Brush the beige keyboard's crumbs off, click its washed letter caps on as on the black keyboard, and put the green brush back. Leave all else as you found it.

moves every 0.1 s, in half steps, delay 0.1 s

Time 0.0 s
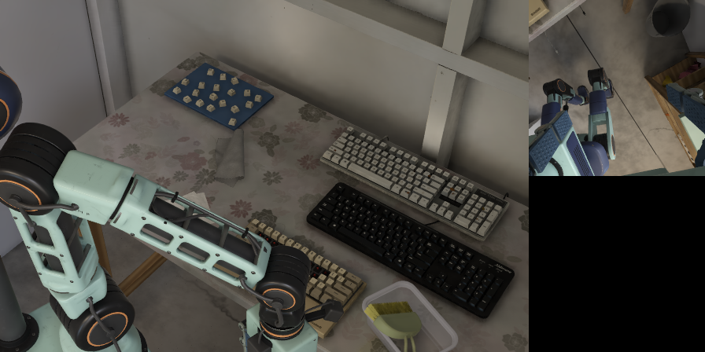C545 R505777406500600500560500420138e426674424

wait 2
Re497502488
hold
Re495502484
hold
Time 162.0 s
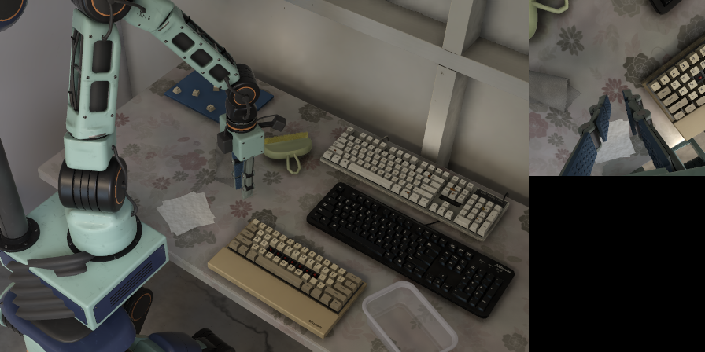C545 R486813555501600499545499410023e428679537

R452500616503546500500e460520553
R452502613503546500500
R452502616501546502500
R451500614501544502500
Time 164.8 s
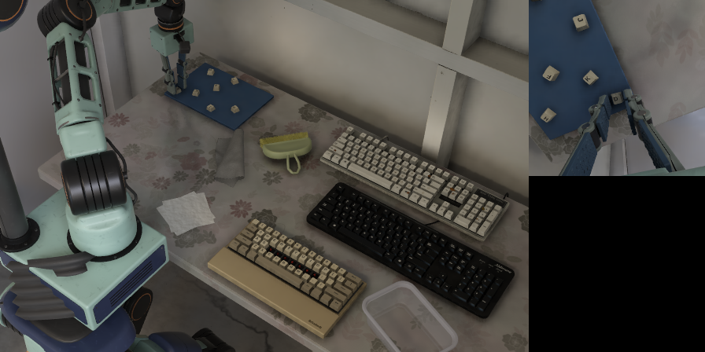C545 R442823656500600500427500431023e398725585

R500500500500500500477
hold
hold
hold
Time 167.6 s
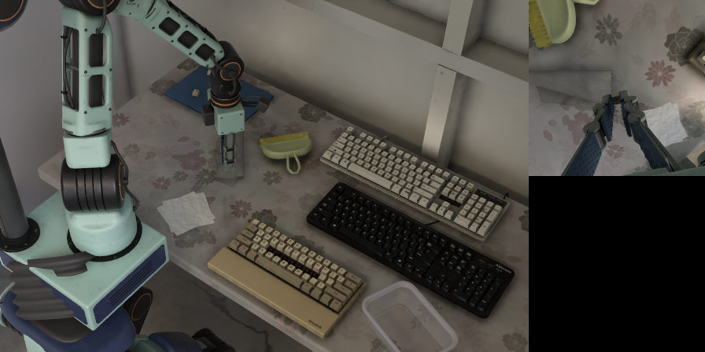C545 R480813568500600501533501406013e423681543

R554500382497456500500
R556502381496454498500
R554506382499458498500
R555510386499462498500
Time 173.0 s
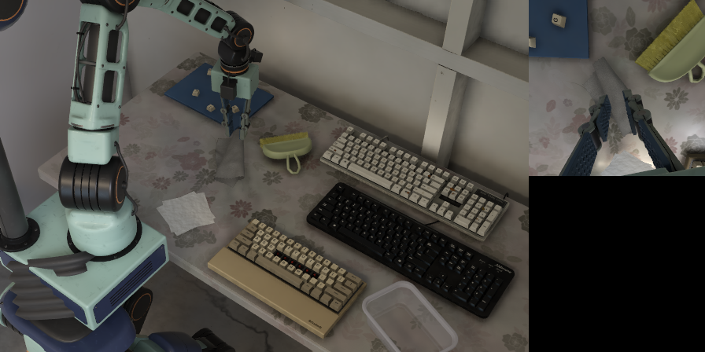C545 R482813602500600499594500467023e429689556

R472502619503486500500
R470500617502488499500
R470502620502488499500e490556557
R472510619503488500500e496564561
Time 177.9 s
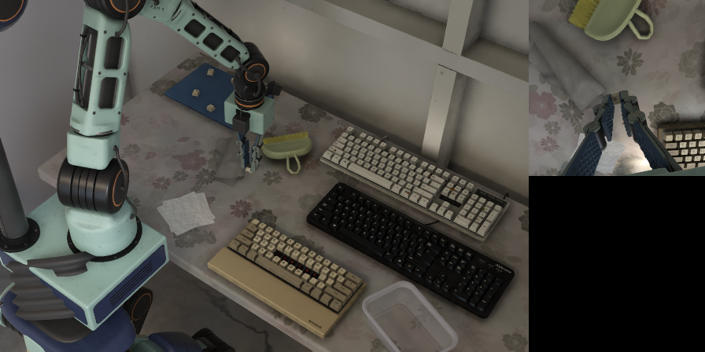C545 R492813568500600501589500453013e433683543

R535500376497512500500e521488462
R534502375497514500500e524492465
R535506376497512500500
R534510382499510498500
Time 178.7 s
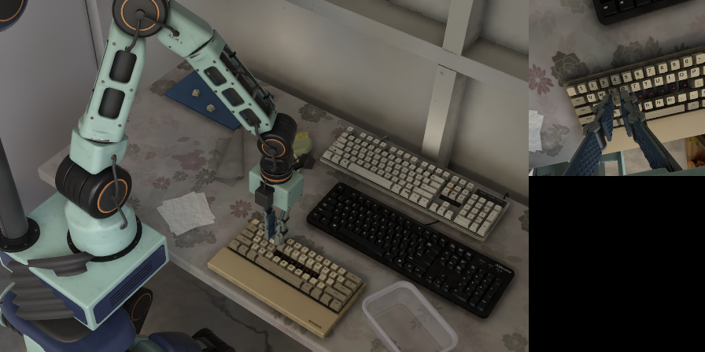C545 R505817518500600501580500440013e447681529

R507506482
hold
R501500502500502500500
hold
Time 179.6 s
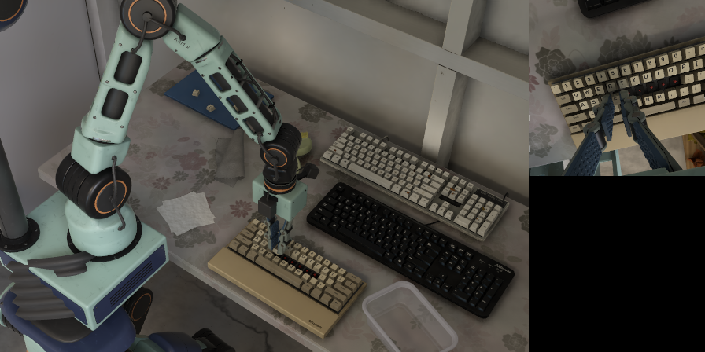C545 R506819514500600500579500439013e450682529

R502510499
R500506500500500500510
R498502501500500500507
hold
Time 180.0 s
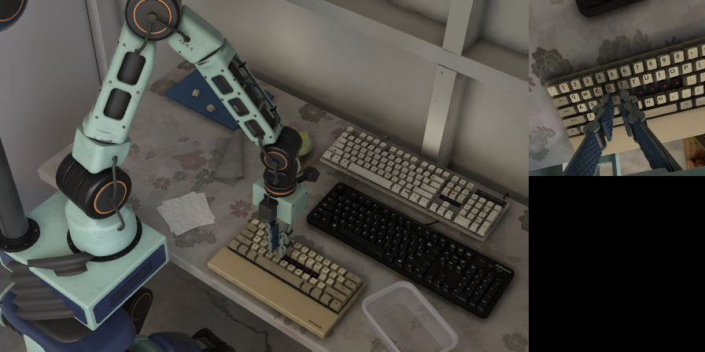C545 R506820514500600500579500439015e452683530

hold
hold
R501496502
R501492502
R500494500500500500480
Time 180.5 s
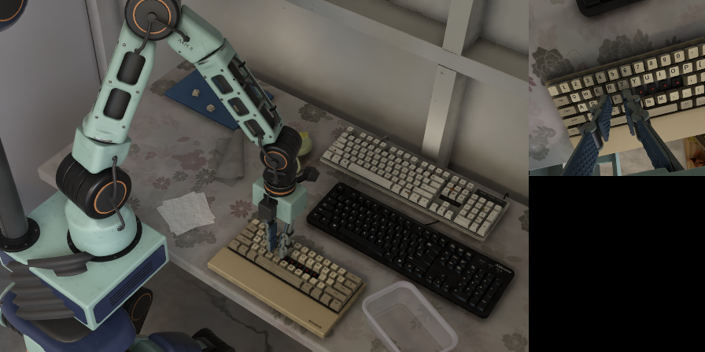C545 R506820514500600500579500439020e452683530

hold
hold
hold
hold
hold
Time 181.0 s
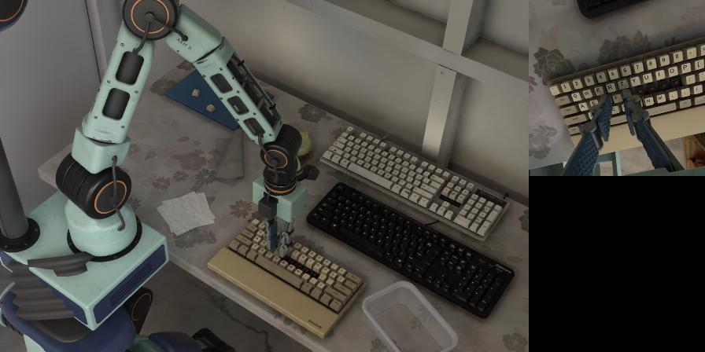C545 R506819514500600500579500439020e451683529

hold
hold
hold
hold
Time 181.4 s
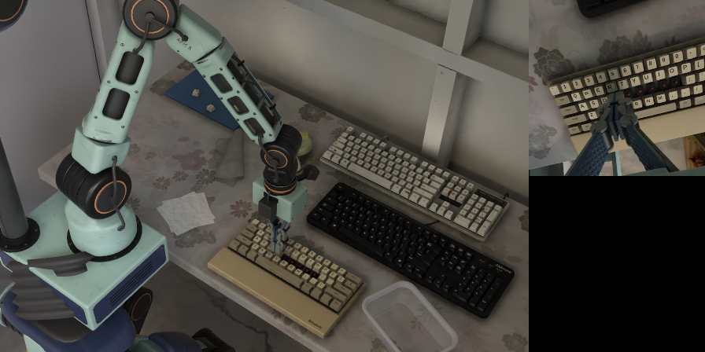C545 R506819514500600500579500439000e451683529

R500504500
R500512500
R500516500
R500518500
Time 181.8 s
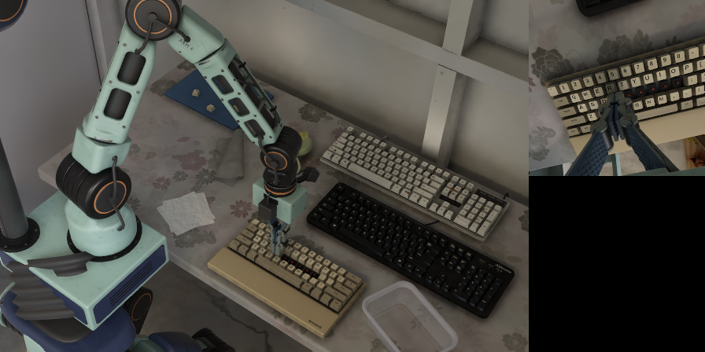C545 R506821514500600500579500439000e452683530

R500518500
hold
hold
R500510500
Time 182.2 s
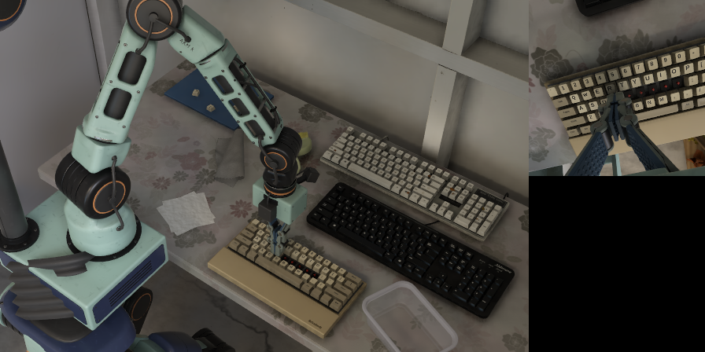C545 R506821514500600500579500439000e453683530

R501502502
R498488511502496499500
R495472526502490499517
R488466551500482500500e458484504
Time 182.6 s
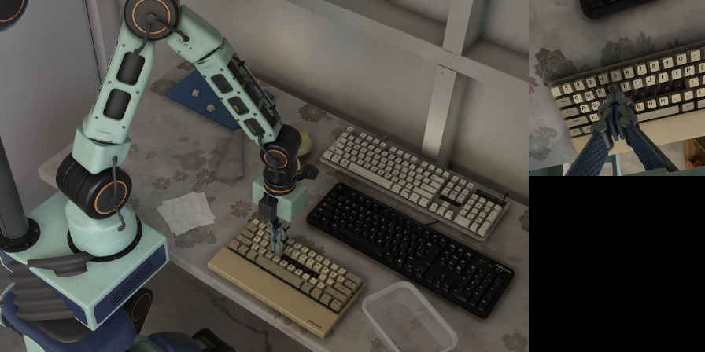C545 R506819516500600500581500441000e451683529

R484468579500476500500e456488511
R478478604500468500500
R473488618500462500500
R472496623500460500500
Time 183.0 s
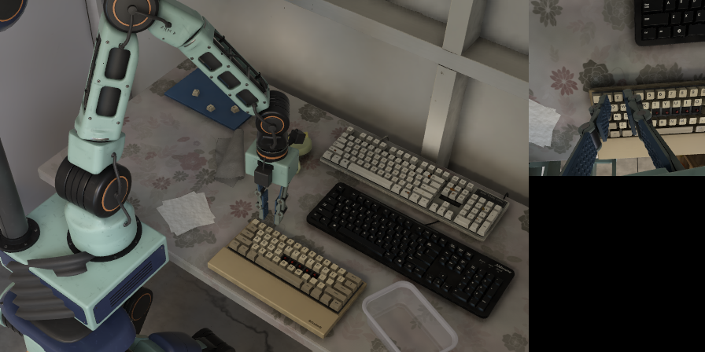C545 R502813535500600500591500459023e442680531

R472500626501458502500
R472502626501458502500
R472500626501460502500
R472500626503460500500
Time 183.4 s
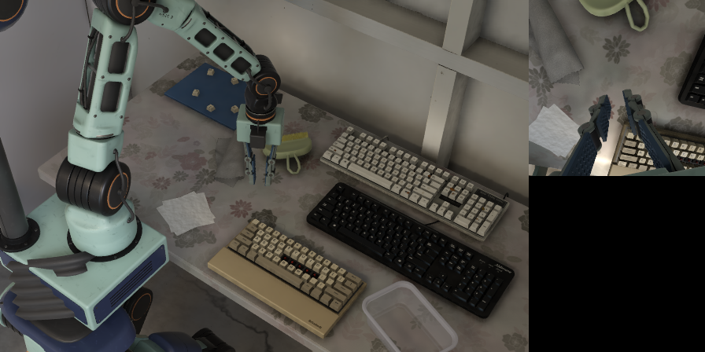C545 R496813563500600499599500490023e438681538

R472500626503460500500
R474500625502460499500e491524552
R472500626502458499500e492530556
R472502623501460502500e497532552
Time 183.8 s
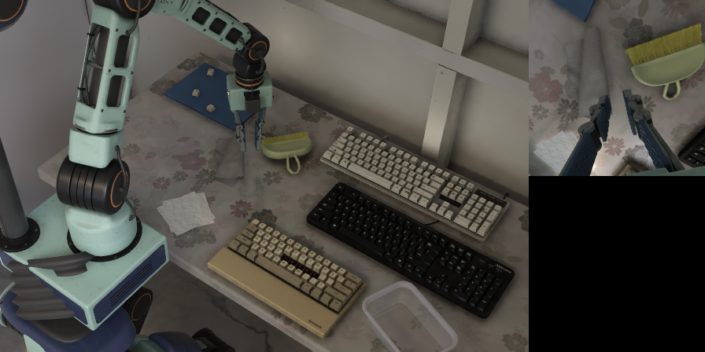C545 R490813591500600499598500521023e436686549

R475502624503462500500e502538553
R475510624503464500500e502542556
R474518619503466500500
R476528608503472500500
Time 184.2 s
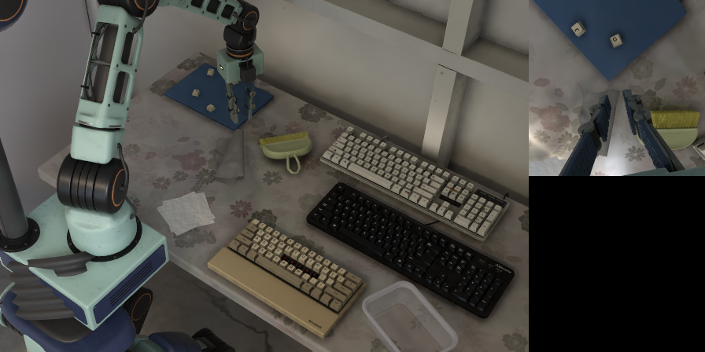C545 R485814618500600499588500548023e436695562

R482530586502482499500
R487524560502490499500
R493518538503494500500
R499508516
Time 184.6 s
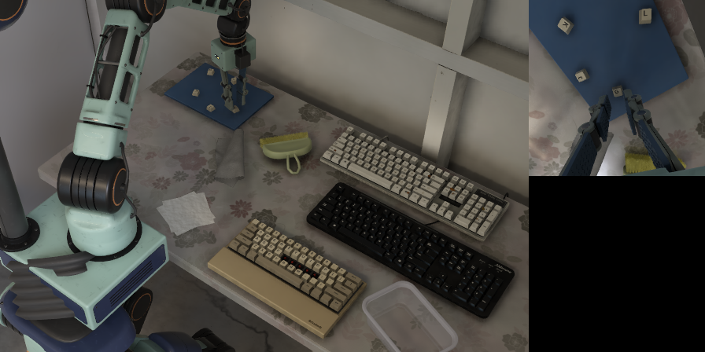C545 R481820636500600499581500559023e437706573

hold
R500500500
hold
hold
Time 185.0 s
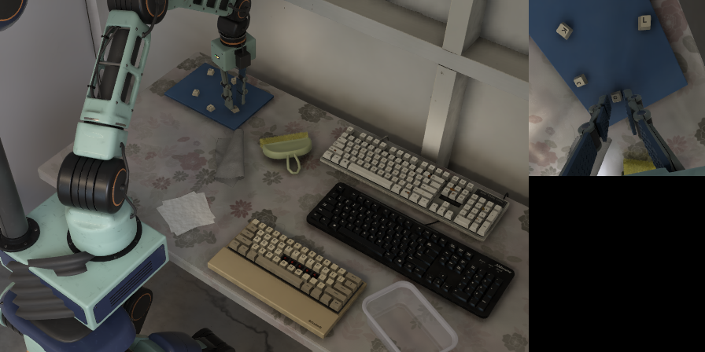C545 R481821637500600500580500559023e438707574

R500502497
R500506497500502500500
R502510499500504500500
R502512499500504500500
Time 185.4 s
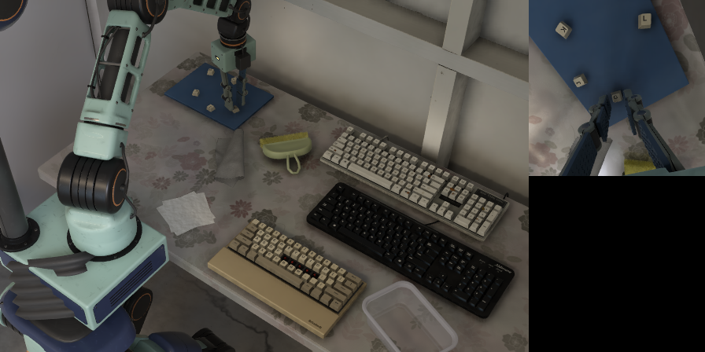C545 R481822636500600500581500559023e438707574

R500510500
R500508500
hold
hold
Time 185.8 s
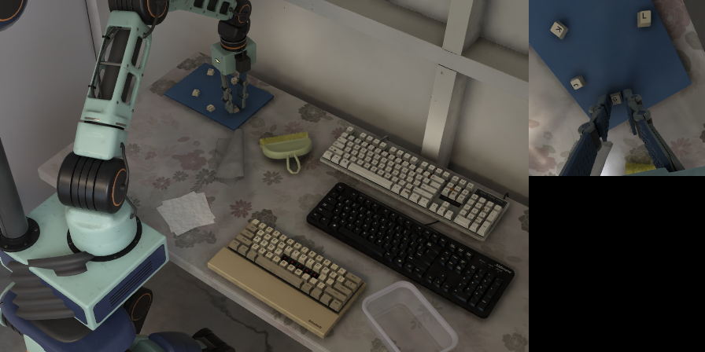C545 R481824636500600500582500557023e438708574

R499500498500500500477
hold
hold
hold
hold
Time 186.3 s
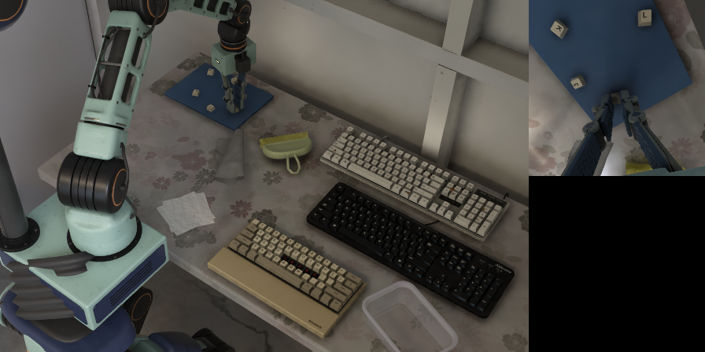C545 R481824636500600500582500557014e438708574

hold
hold
hold
R500496500
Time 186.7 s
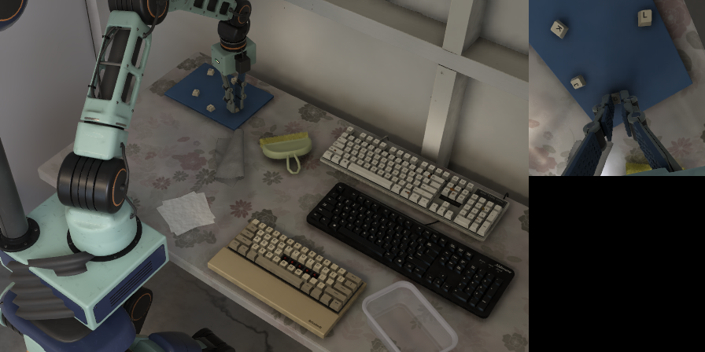C545 R481824636500600500582500557013e438708574

R500490500
R500482497
R501476492500502500500
R507470472500510500500
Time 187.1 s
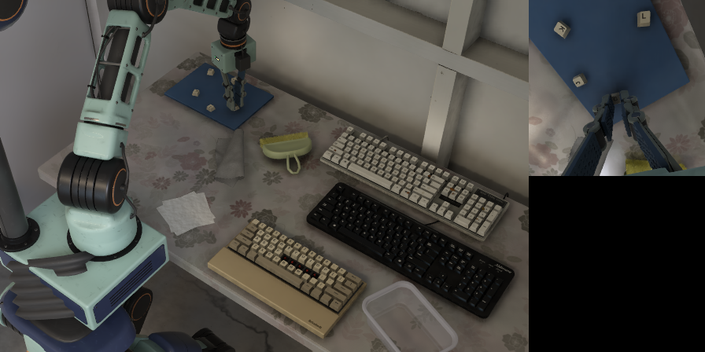C545 R481821636500600500582500557013e438707573

R513468450500516500500
R520470423500524500500
R523476400498530501500e491452452
R528486387498534501500
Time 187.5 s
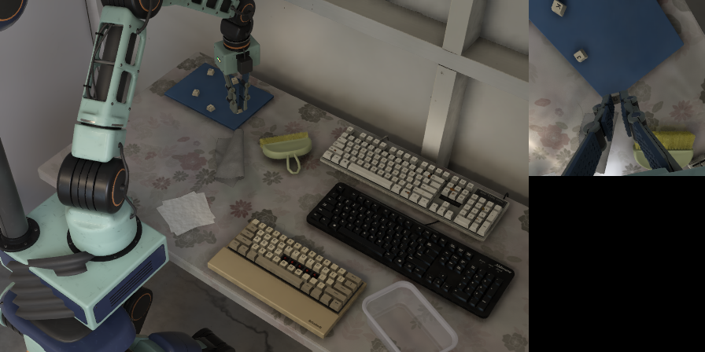C545 R484814623500600501589499545013e437699566

R528492381497536500500
R529498378497538500500
R529500378498538501500
R530500380498536501500
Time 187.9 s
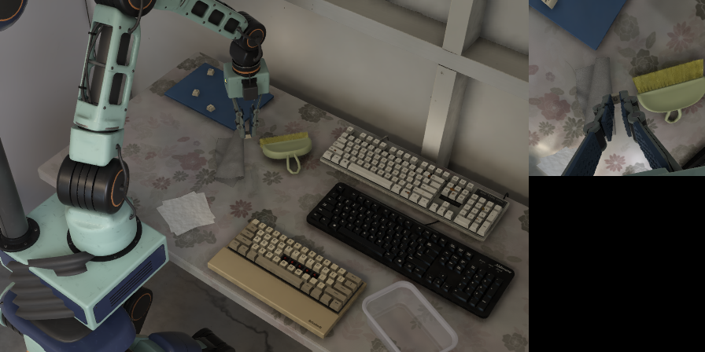C545 R490813596500600501598500518013e436689554

R532500379497538500500
R530500383497538500500
R530500380497538500500e504484462
R529500378500536500500e506486465
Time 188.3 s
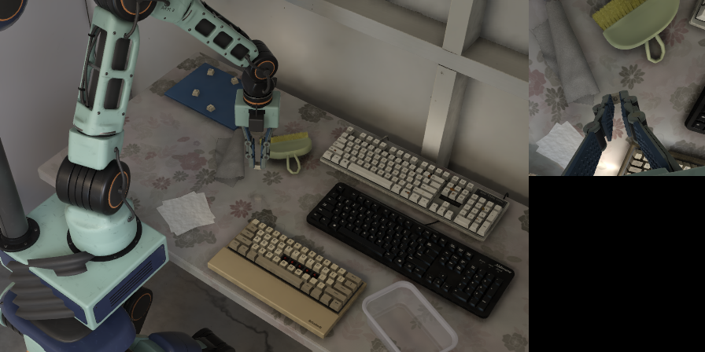C545 R496813569500600500599500489013e438683543

R528500381498536501500e512488466
R528500381497536500500e516492468
R530502380497536500500e520496473
R530506380500534500500e526500478
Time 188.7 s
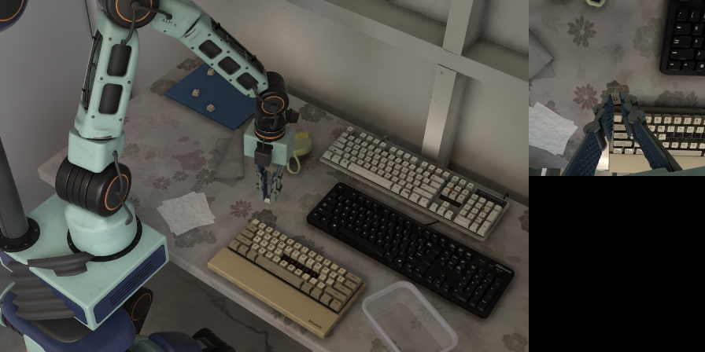C545 R502813543500600501593500462013e441681535

R530510383498532501500
R525516394497526500500
R522520413499518498500
R516518438499512498500
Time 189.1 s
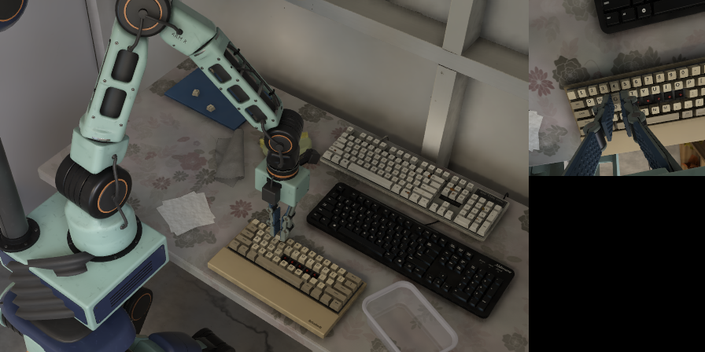C545 R508816518500600501582501443013e448682530

R511510464497506500500
R505506484
R501502494
hold
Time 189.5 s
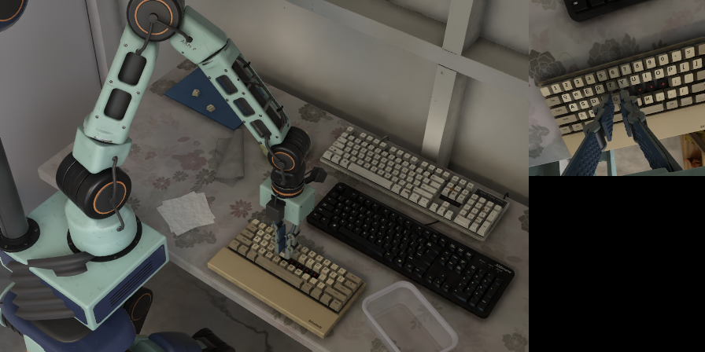C545 R510818511500600500580500440013e453683529

hold
R501502502
R501504502
R503508500
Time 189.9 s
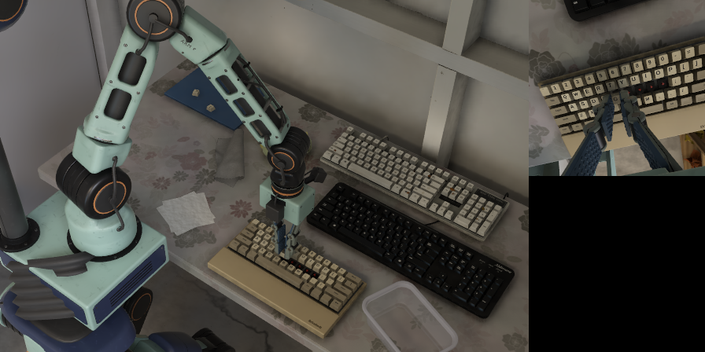C545 R510818511500600500580500440013e453683529

R502510499
R500510500
R498508501500500500510
R500504500500500500507
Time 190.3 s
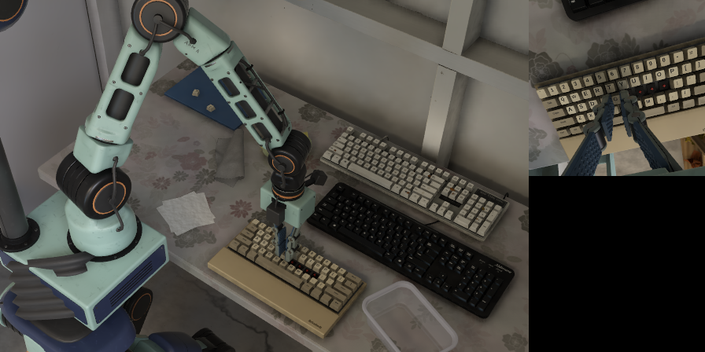C545 R510820511500600500580500440013e455684530

hold
hold
R500500500
R500496500
R500492500500500500480
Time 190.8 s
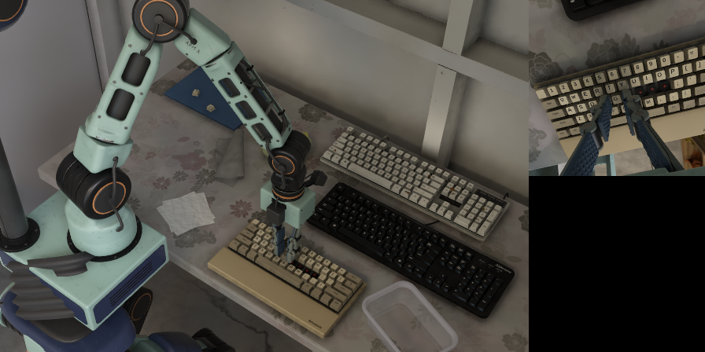C545 R510820511500600500580500440020e455684530

hold
hold
R500500500
hold
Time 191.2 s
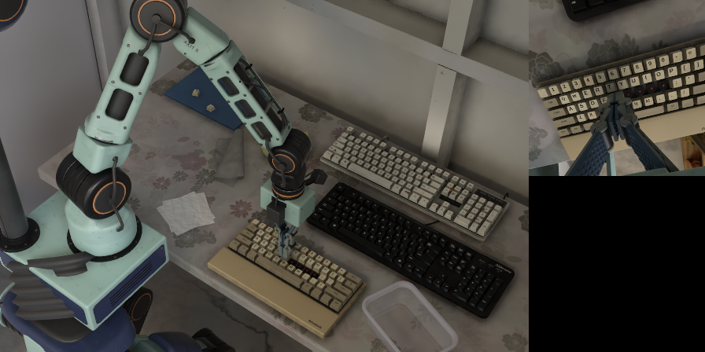C545 R510819511500600500580500440000e454684530

R500506500
R500514500
R500520500
R500518500
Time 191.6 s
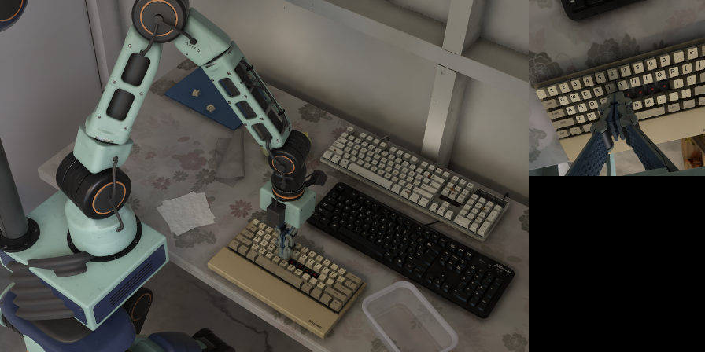C545 R510821511500600500580500440000e455685530

hold
hold
R500510500
R500502503
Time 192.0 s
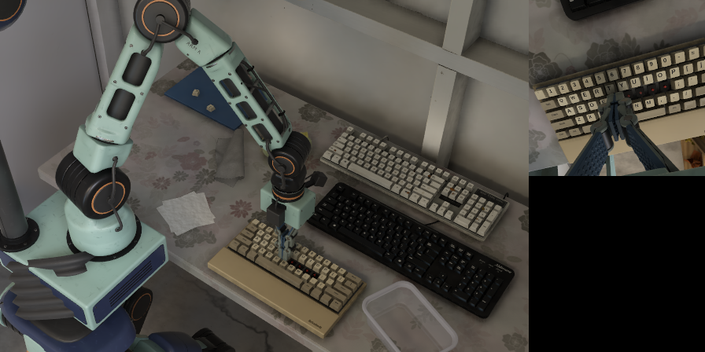C545 R510821511500600499580500440000e456685530

R497486512
R492472529502498499523
R484466552502496499500
R476468578501494502500
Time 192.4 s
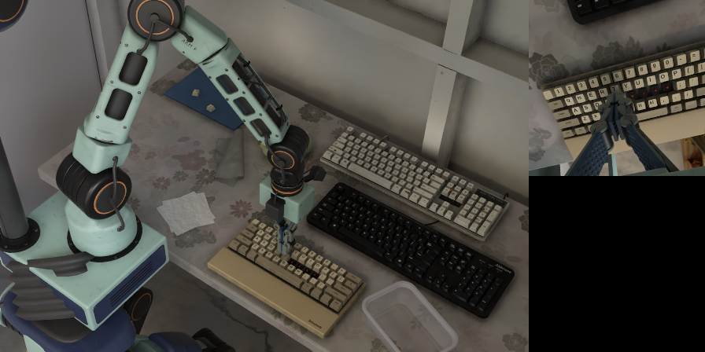C545 R510818514500600500580500440000e452683530

R468478604501492502500
R466490618500492500500e458494527
R464496625502490499500e464500535
R464500625503490500500e471504534
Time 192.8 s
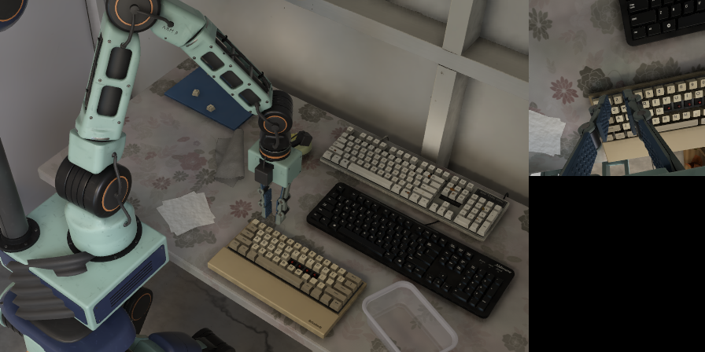C545 R503813536500600500583500444023e441680533

R462500623503492500500
R462500623503492500500
R464500625503490500500
R465500626503490500500
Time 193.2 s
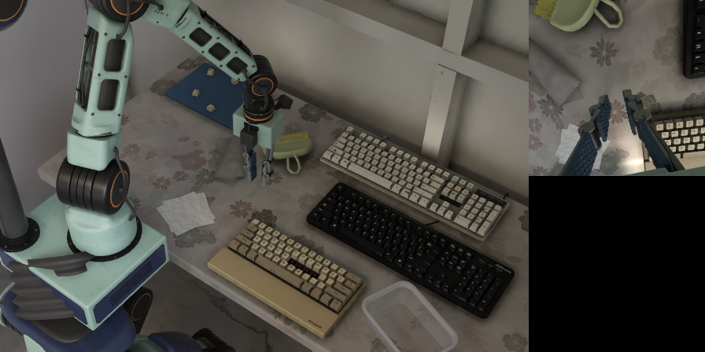C545 R495813563501600501587500450023e435682541

R464500625503490500500
R462500623502492499500
R462500626503492500500e476530555
R463500628503490500500
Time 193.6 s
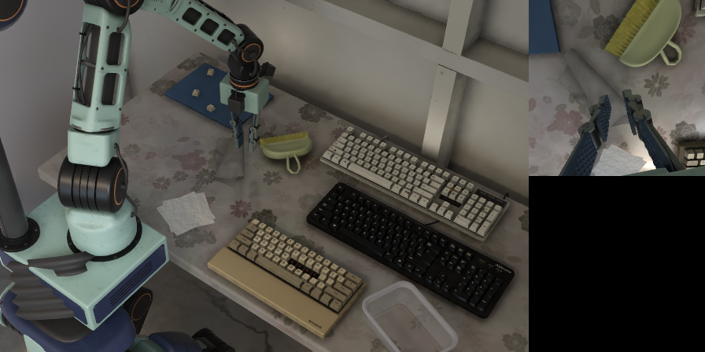C545 R487813591501600501590500457023e431687552

R464500625503490500500
R464500625503490500500
R464502625503490500500
R465502626503492498500
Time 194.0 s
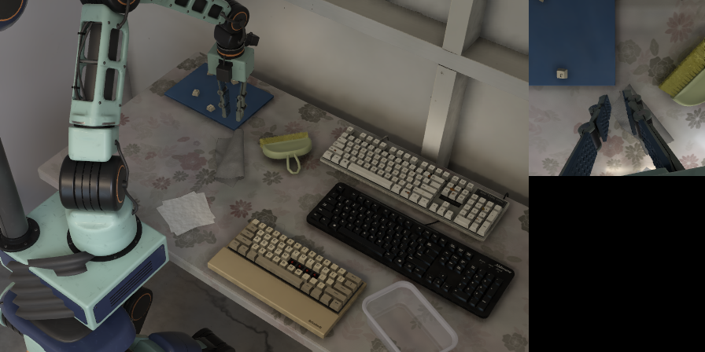C545 R479813619500600502593500464023e427696565

R464500625503492498500
R464502625503492500500
R467510622503492500500e502580559
R468518621504492499500e506592558
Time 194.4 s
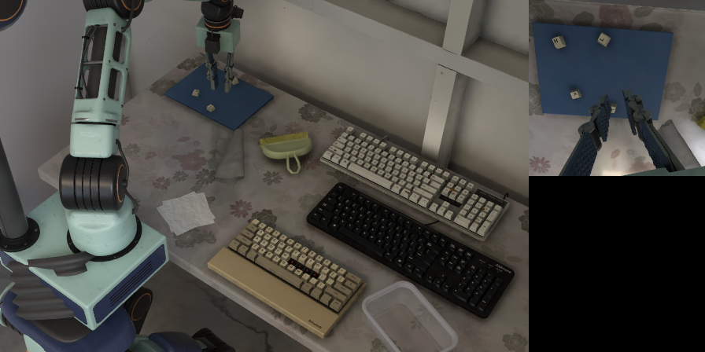C545 R471813647501600502595500470023e426709577

R470526607504494499500e513596550
R478530587503496500500
R486526561
R493518538503498500500
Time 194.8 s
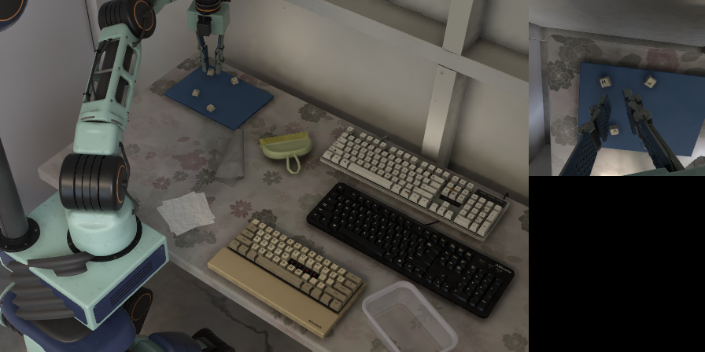C545 R464818670501600503597500474023e429731589

R497508520
hold
hold
hold
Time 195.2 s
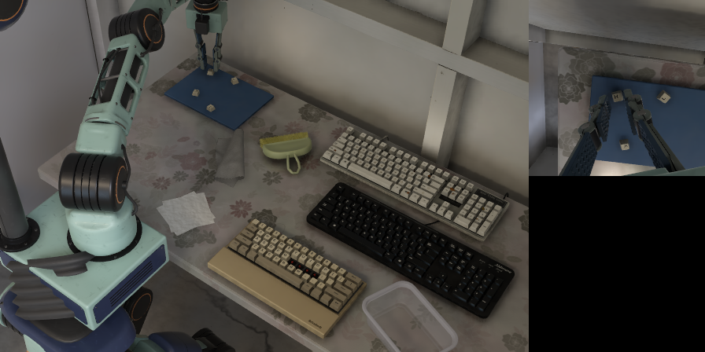C545 R463821675501600504597500475023e431739591

hold
hold
R502504499500504500500
R502506499500506500500
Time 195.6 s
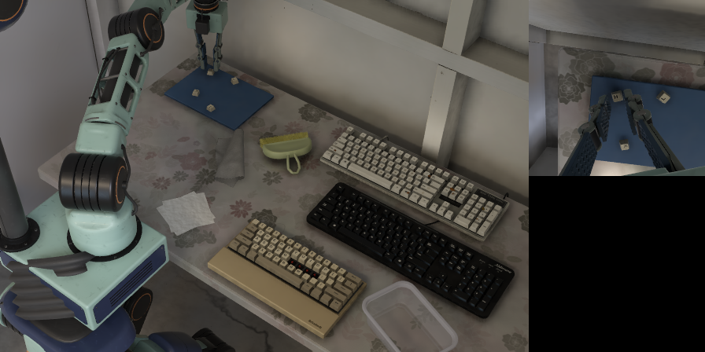C545 R463821675501600504597500475023e431738591

R500510500500506500500
R500512500
R500512500500502500500
R500508500
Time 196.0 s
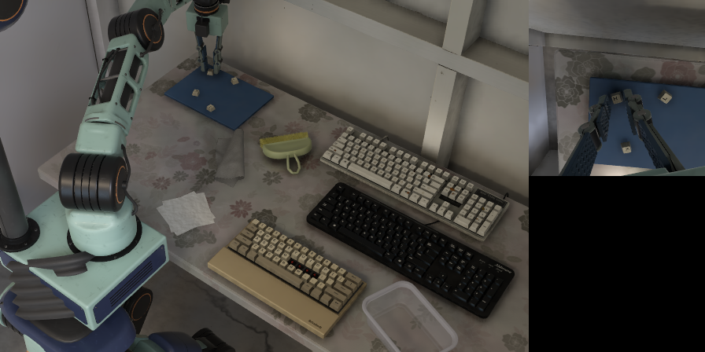C545 R463823675501600504596500471023e431739591

hold
hold
R500500500500500500477
hold
hold
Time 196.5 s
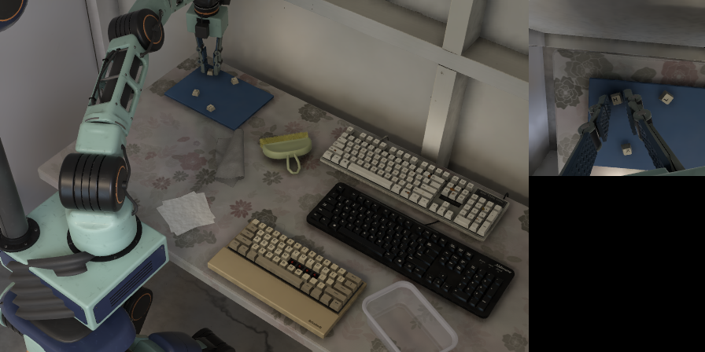C545 R463824675501600504596500471023e431740592

hold
hold
hold
hold
